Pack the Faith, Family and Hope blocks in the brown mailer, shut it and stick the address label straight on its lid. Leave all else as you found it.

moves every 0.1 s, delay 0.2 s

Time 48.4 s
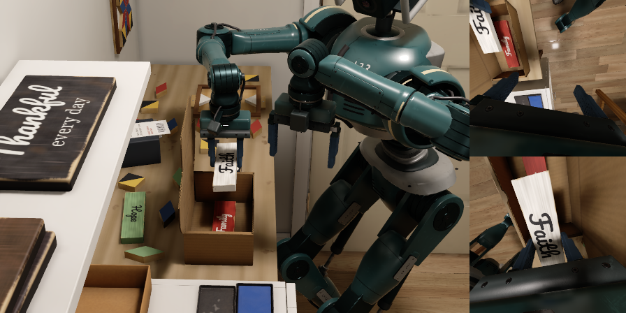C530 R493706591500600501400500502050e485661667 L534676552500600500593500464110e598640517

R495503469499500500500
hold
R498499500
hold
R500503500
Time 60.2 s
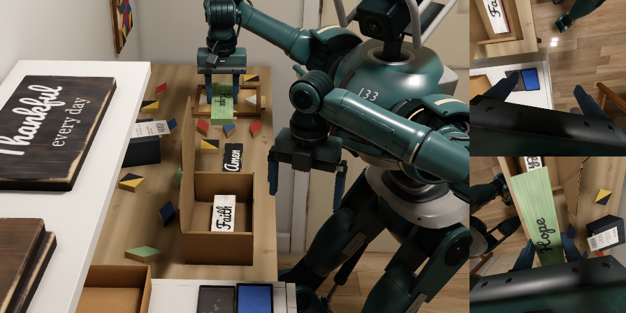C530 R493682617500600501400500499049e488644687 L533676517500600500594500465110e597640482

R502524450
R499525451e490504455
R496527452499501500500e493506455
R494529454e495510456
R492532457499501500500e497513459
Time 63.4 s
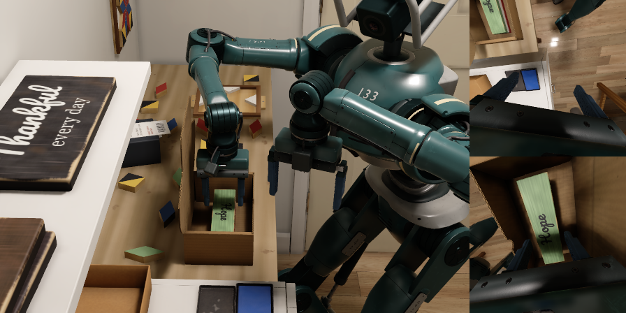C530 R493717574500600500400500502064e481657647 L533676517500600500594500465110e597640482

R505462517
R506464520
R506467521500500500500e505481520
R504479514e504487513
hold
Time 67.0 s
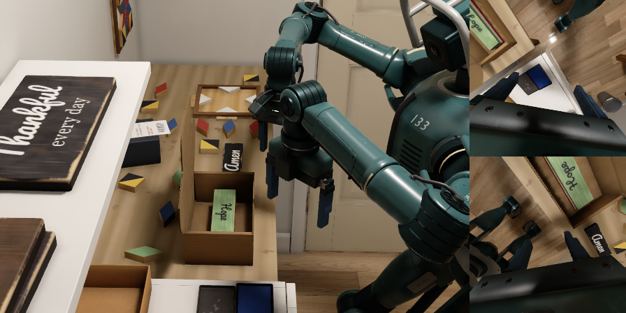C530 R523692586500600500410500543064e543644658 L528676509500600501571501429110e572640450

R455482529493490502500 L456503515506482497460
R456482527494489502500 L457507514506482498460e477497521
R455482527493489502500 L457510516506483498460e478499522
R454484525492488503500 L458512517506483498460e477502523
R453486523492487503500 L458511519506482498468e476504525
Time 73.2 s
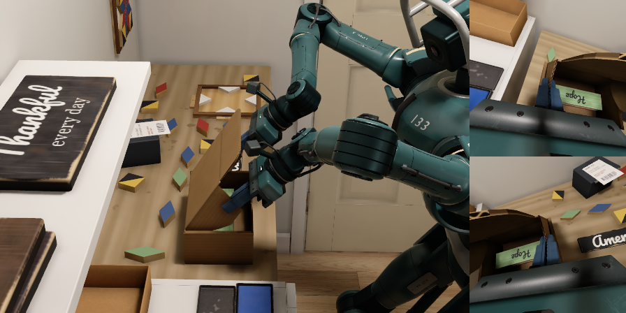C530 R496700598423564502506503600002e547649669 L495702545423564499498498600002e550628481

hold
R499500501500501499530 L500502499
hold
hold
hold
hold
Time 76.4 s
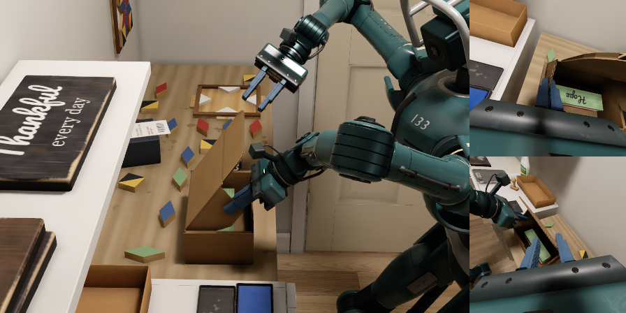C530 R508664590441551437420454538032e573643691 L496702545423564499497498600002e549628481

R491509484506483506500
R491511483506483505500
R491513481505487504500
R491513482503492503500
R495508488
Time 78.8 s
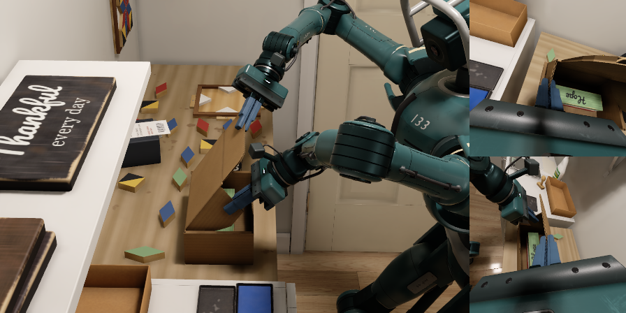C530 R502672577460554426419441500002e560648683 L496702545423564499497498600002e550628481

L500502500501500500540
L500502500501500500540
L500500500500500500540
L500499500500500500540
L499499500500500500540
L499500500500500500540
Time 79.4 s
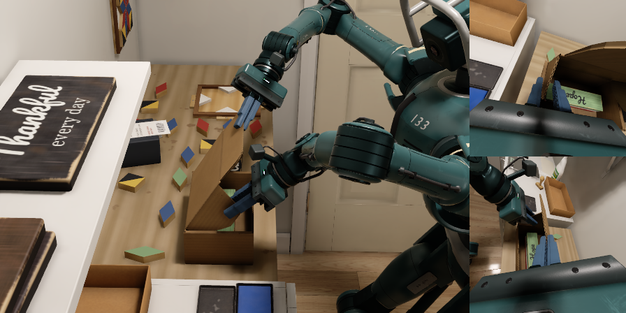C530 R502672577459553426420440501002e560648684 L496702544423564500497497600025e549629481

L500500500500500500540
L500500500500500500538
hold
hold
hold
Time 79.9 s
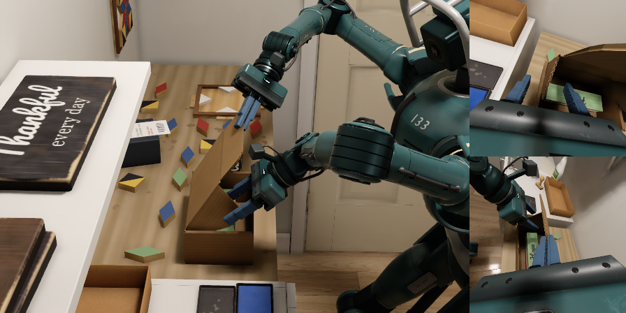C530 R502672577459553426420440501002e560648684 L496702545423564500497497600070e549629481

hold
hold
hold
L502498500
L512491499501501498500
L521483498502503496500
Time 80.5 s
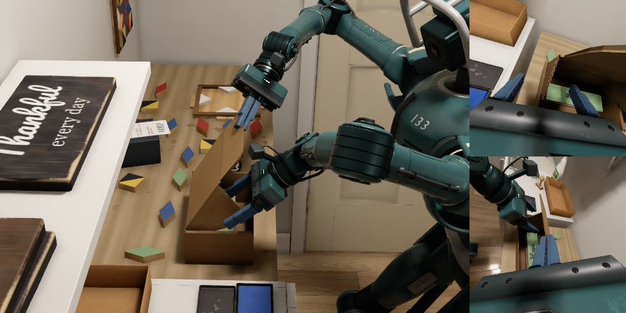C530 R502672577459553426420440501002e560648684 L496702545423564500497497600090e549629481

L520481491505506493500
L513483484507509489500
R500500499 L505483476508511487500e537516447
L497482471508511487500e536524450
Re501496499 L488482471508511488500
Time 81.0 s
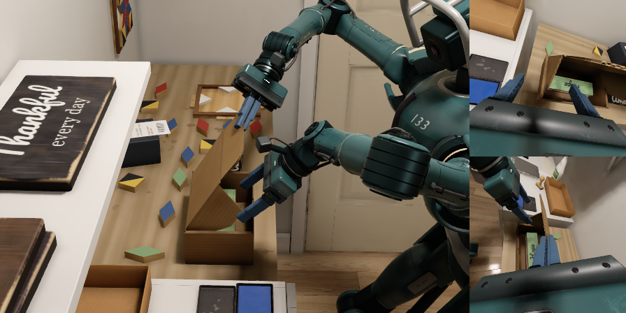C530 R502672577459553426420440501002e560648684 L504694540433573512507489599090e560627468

L481484477508511488500
L475488486508511487500
L471493495508512487500
L469499509508512488500
L468504522508511488500
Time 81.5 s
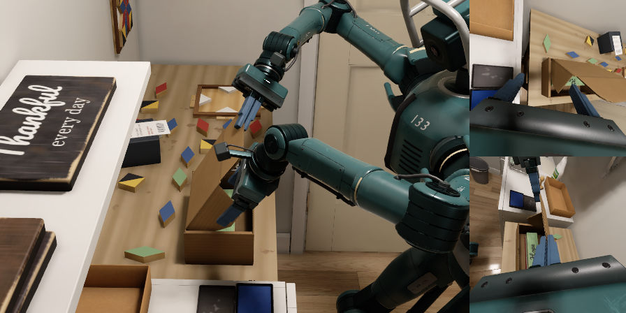C530 R502672577459553426420440501002e560647683 L495686528456582536521471593090e571638452

L470509534508510488500
L473512541507510489500
L477515545506509491500
L481517547506507492500
L485519547506506492500
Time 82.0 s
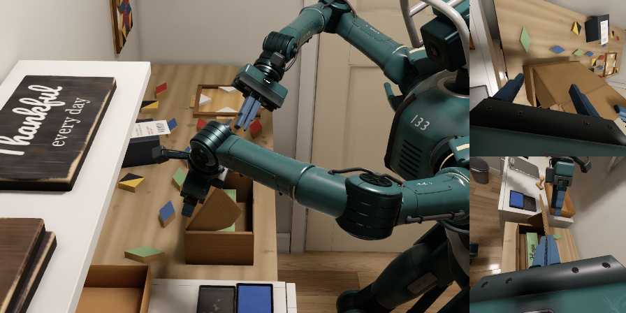C530 R502672577459553426420440501002e560647683 L479690543483582554530452582090e551643466

L488519547505506493500
L491520548505506493500
L494521548505506493500
L499523543504505494500
R500501500500500501500 L503523535504504495500
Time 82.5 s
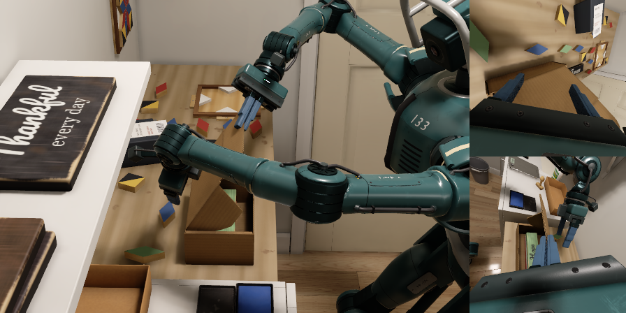C530 R502672577459553426420440501002e560647683 L472700569502578563532440573090e535654490

R502504501501501508500 L507522523503502497500
R505506501501501515500 L508520512501501499500e499505504
R506508501501500518500 L506512504e500499498
R506509500501500519500 L502504501e500500498
R506509500501500519500
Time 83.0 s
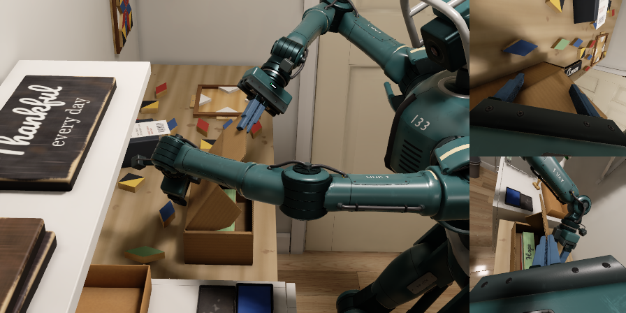C530 R503673577452547426429429501002e562647685 L475711582511574566532434568090e531663505

R505509500500500519500
R504509500500500519500
R503509500500500519500
R502509500500499519500
R502508499500499518500e502546502 Le500499500
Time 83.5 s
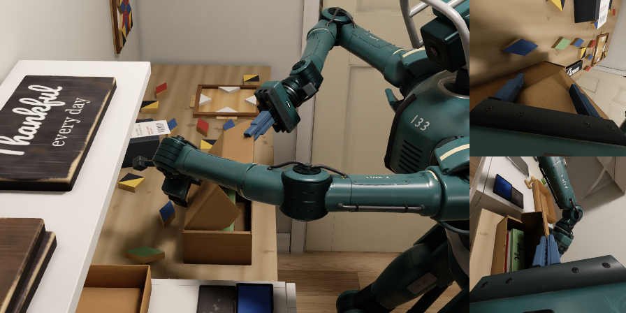C530 R507678577439529427457410500002e563658689 L475712582510574566532434568090e531663504

R502507498500499515500e504557499
R501505499500499513500e509563496
R501504499499499512500e513563492
R500505500499500512500e516562488
R499506501499500513500e522565482
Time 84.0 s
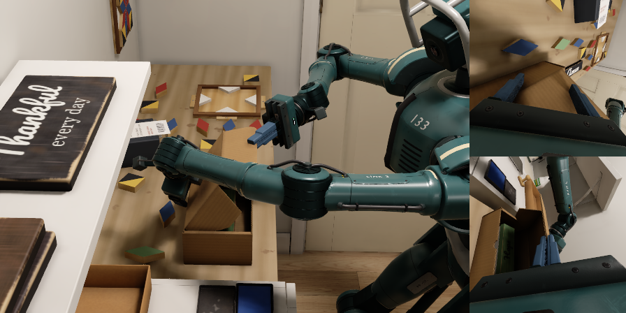C530 R508682577434512426483402499002e565683689 L475711582510574566532434568090e531663504

R499507502499500515500e528565477
R499508502499501517500e532558475
R498509501500501519500e532548476
R497510501500501519500e529536479
R497510501500501519500e524526483 L501501500
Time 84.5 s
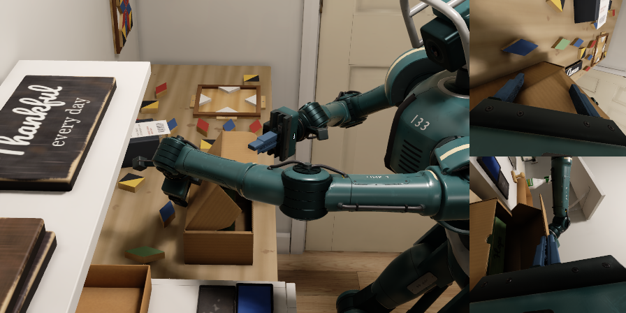C530 R508686577433494426509400500002e577715680 L475711582510574566532434568090e531663504

R497510501500501519500e517518487
R496509501500501518500
R497506501500501513500
R499503500
hold
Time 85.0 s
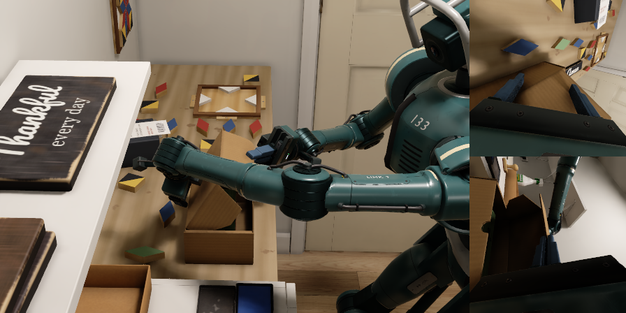C530 R507691577439472426542409499002e588727673 L475711582510574567531434568090e531663504

hold
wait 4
R501500500
hold
hold
R499505500499500493540
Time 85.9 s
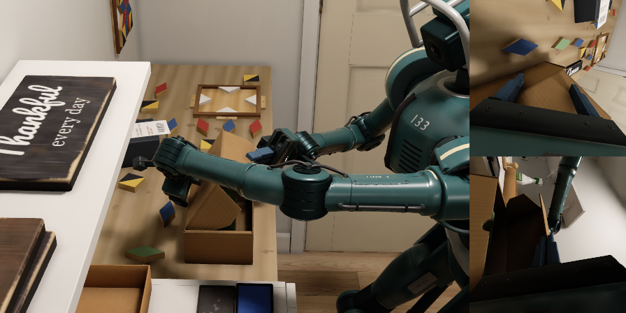C530 R507691577439471426543410499002e589728672 L475712582510574566532434568090e531663504

R499511501499501485500e505504497 L501501501500501500500
R499513501499501481500e507506495
R500511501499500481500e505506493 L501501500500501501500
R501509501499500481500e503507491
R502508500500500481500e502509488
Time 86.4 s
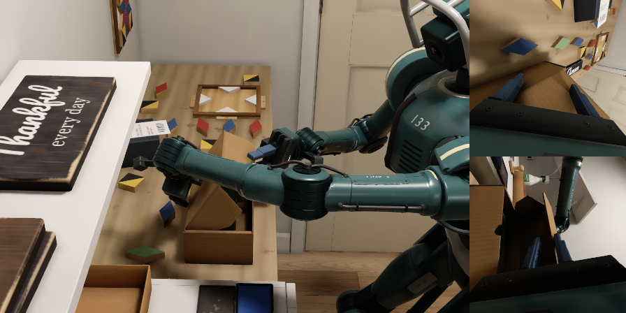C530 R507695577434484427524403500032e590729671 L475712583511574566532434568090e531663504

R501507500500500481500e499507488 L501500500499502501500
R501508500499500481500e495504491
R501507500499500481500e491501494 L501501500500502501500
R501507500500500481500e488500495 L501501500500502501500
R500506500500500481500 L501501500500502502500
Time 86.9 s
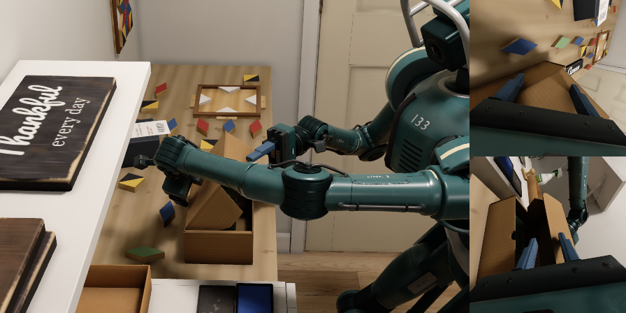C530 R508699577432507427490401501042e590732666 L476712582511574566534435568090e531663504

R500507500500500481500 L502501500500503502500
R499507500500500481500 L502501500500503502500
R499507500500500481500e480491501 L502501500500503503500
R499505500499500481500e479489502 L502501500500503503500
R499504500499500481500 L502502499500503502500
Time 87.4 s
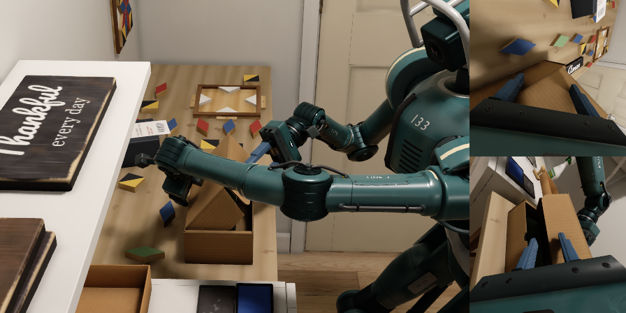C530 R509702577439529427457410501042e583731664 L476711582511574566539435566090e531663503

R499504500500500480500 L502502499500503502500
R499505500500500481500 L503503499500504503500
R499509500500501483500 L504503499500507506500
R500514500500501486500 L505503499500510508500
R502517500500500491500 L507504498501512510500
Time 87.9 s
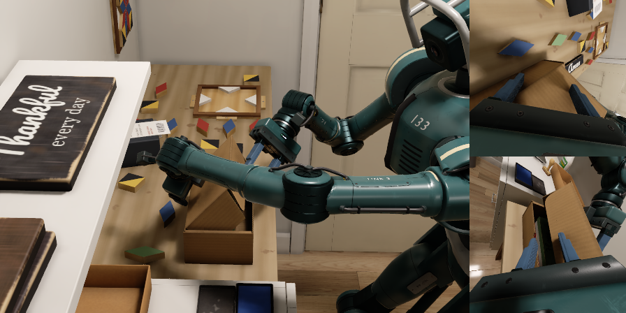C530 R509705577452548426429430501042e573726663 L477711582510574567545437563090e532663502

R504518500 L508504497501513512500
R506513499500501499500 L508504496501514512500
R507507499 L507505497501514512500
R505502499 L505506497501509508500
L503506499500504503500
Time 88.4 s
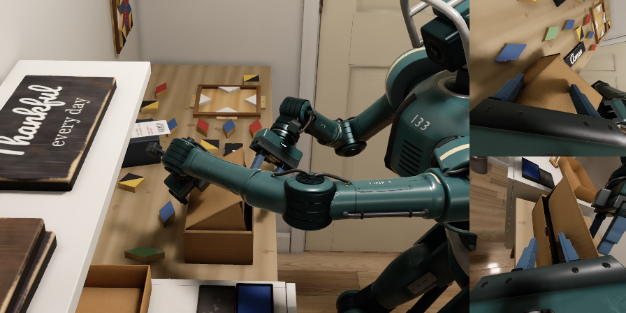C530 R513713577458553427421439501042e576728664 L480711581511574567571448547090e532664497

hold
hold
R506494507500500503482
R515491517501500506500 L502506500498501502500
R514491531502500512500e530495528 L502506500498501509500
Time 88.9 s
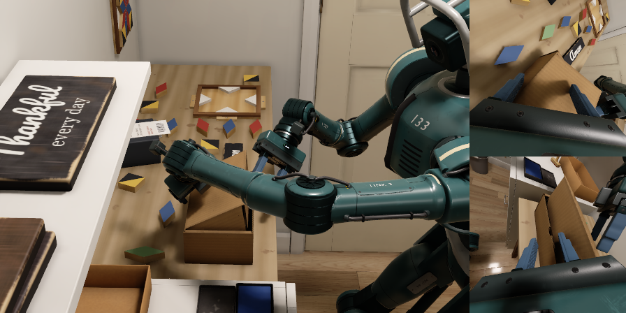C530 R514713577458554427421439501042e576728664 L480711581511573567573448544090e533664496

R507493541503499516500e540490535 L501506500499500516500
R497494549504499516500e541483538 L501507500500500519500
R488495553503500515500 L501508499500500519500
R480497552503500512500 L501508499500500519500
R475498550503500510500 L501508499500500518500
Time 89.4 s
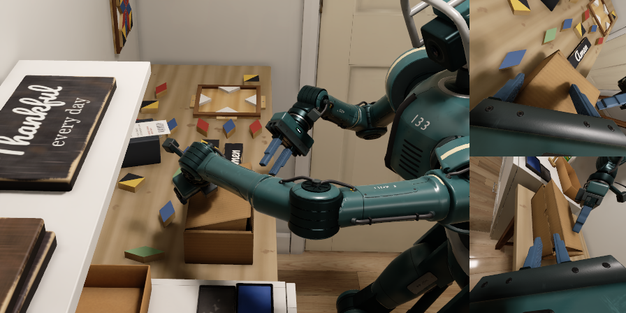C530 R517709597447546429437423497024e592723679 L481714581495574567583466544090e534662491

R470498549502500509500 L501506500500501512500
R468500546501500507500 L500501500
R465500544502500506500 L500491499499503502500
R464501544502499506500e485502496 L501481499498505502500
R463501543501499506500 L501479499496510504500
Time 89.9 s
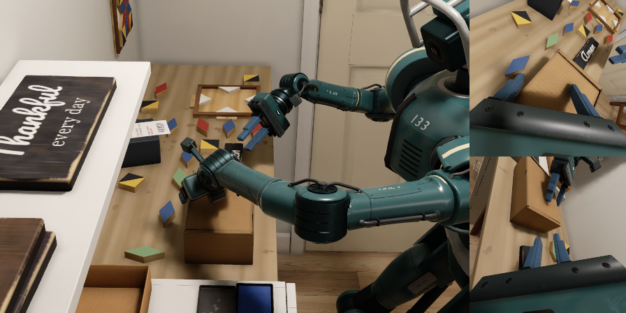C530 R500708626440539430451413494024e599714689 L482715581481572567589484543090e536660485

R463502541501500505500 L502485499495515505500
R461503540501501504500 L503489498494518506500
R461503540501500504500 L504490496494518506500
R461503540502500504500 L504490496494517506500
R461504540502501503500 L504491496495517505500
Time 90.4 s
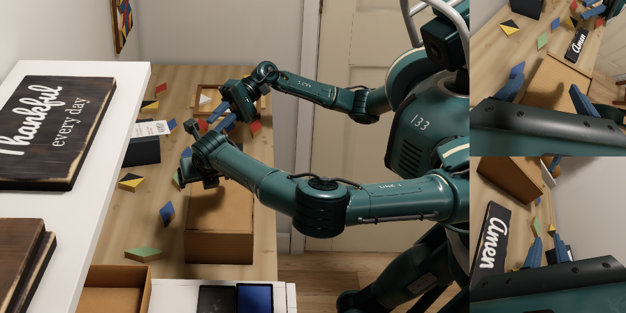C530 R482709646438535430458409492024e589715686 L483707580490576564597494522090e536658486

R460504541501501503500 L504492496495518505500
R462504538501501503500 L503494496494517505500
R476503523 L502496497496510504500
R492501508
hold
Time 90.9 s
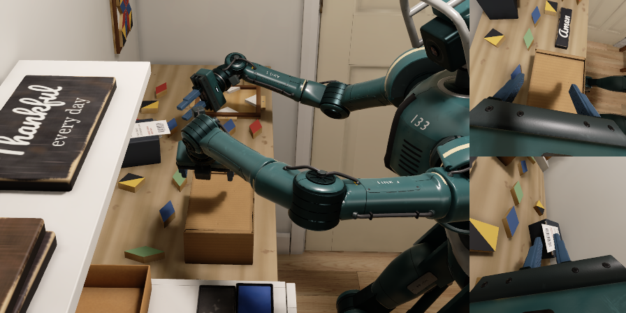C530 R462710666436532430464407491024e569707680 L485703578502582557600504491090e535657490

hold
hold
R500500500500500500500
R497503497 L501499499499504501460
R490508492 L502497497496511503460
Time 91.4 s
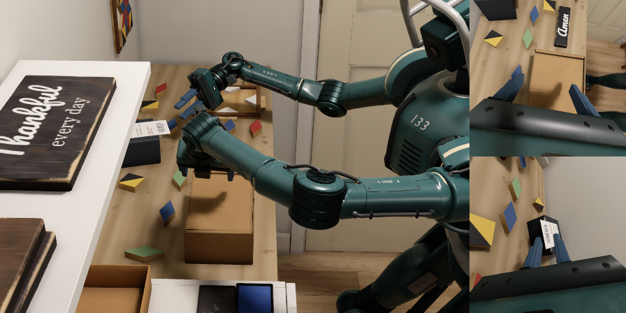C530 R461710667435532431464407490024e566706679 L485702577501582557599505491090e535657490

R486512488 L503496497495516505460
R486511488 L502496496495517506460
R488508489 L502497496494518506460
R490506490 L502497496494518506467
R491505491 L502498498494518506500
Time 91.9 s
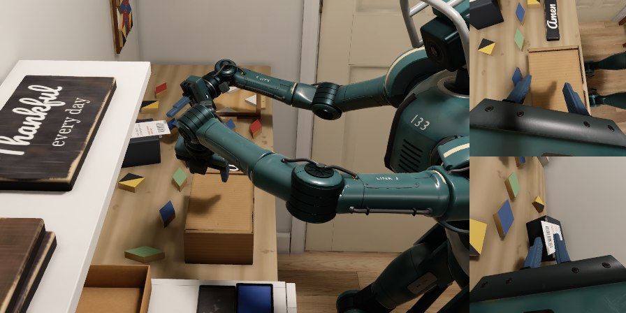C530 R456714662436532431464407490024e562706676 L486701576508586550594511467059e534656494

R492504491 L502498497494517506500
R494502493 L502498498494517506500
R496497497 L501499497494517506500
R498495500 L500500498496513504500
R500497500 L500500499498507502500
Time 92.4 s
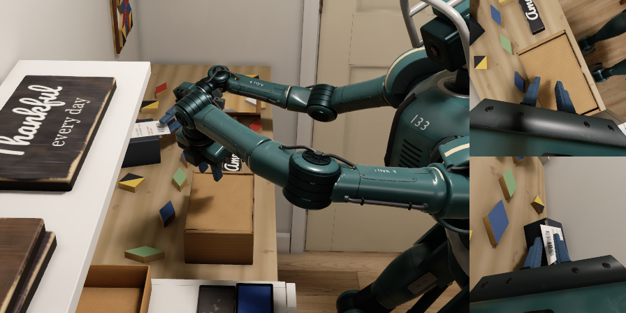C530 R452716657436532431464407490024e559705672 L487700574512592536577514437030e533654500

hold
hold
hold
R500500500500500500476
hold
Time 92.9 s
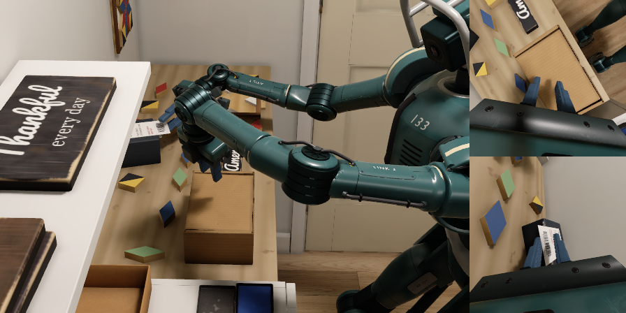C530 R451715657435532431464407490024e558705672 L487699574513594532570515430030e533653503

hold
hold
hold
hold
hold
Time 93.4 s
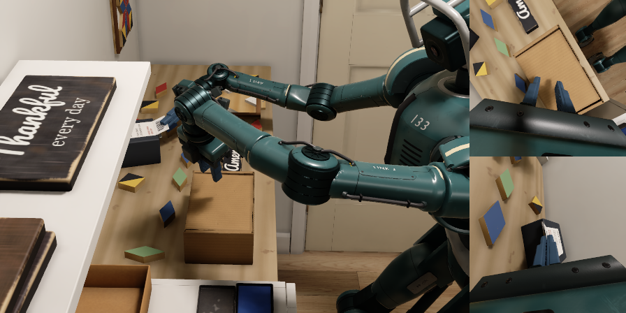C530 R451715657435532431464407490000e558704672 L487699574513594532570515430030e533653503

hold
hold
Re503495507
Re505490512
Re505489513
Re504488512
